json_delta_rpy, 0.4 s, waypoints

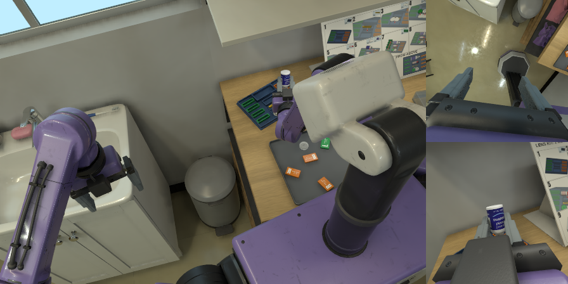R 661 -256 928, 89 -45 -3, -45 -89 0, 31. L 340 341 1205, 0 0 -100, 0 -100 0, 94. Base. Camera -71 197 1827, 56 -12 -82, -39 -91 -14

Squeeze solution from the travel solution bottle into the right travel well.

{"right": {"position": {"x": -0.1, "y": 0.0, "z": 0.4}, "grip": 0.01}, "left": {"position": {"x": -0.1, "y": -0.1, "z": 0.0}}}
